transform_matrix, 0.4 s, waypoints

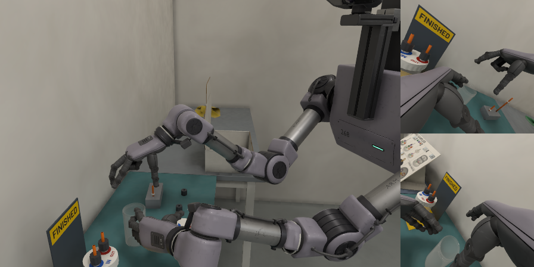R 710 -118 192, 24 4 -97, 96 14 24, 96, tips 15 -12 123, 26 105 124, 5 106 125, -11 40 66, -27 37 60. L 660 -40 133, -23 -93 -28, -97 24 0, 96, tips 15 12 123, 26 -105 124, 5 -106 125, -16 -106 122, -40 -102 103. Base. Camera 732 624 594, -25 -91 -33, -96 27 0
right matrix: -0.144 0.960 0.239 0.710 0.990 0.139 0.041 -0.118 0.006 0.243 -0.970 0.192; gripper: 0.096; thumb: 0.015 -0.012 0.123; index: 0.026 0.105 0.124; middle: 0.005 0.106 0.125; ring: -0.011 0.040 0.066; little: -0.027 0.037 0.060
left matrix: -0.067 -0.971 -0.228 0.660 -0.269 0.238 -0.933 -0.040 0.961 -0.001 -0.277 0.133; gripper: 0.096; thumb: 0.015 0.012 0.123; index: 0.026 -0.105 0.124; middle: 0.005 -0.106 0.125; ring: -0.016 -0.106 0.122; little: -0.040 -0.102 0.103
base: 0.000 0.000 0.000

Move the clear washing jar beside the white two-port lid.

right matrix: -0.151 0.958 0.245 0.710 0.988 0.144 0.049 -0.118 0.012 0.250 -0.968 0.184; little: -0.027 0.037 0.061
left matrix: -0.068 -0.971 -0.228 0.660 -0.268 0.238 -0.933 -0.040 0.961 -0.002 -0.277 0.125
